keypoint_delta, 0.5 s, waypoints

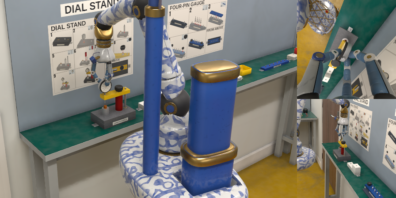R -168 709 1698, -1 100 -6, -61 4 79, 13, tips 0 -22 147, 9 6 143, -7 7 144. Base. Camera 895, 1 42 91, 100 -2 0

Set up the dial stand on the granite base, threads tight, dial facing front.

R501508499492501510507500490t500517492i503491499m500488496 B500500500
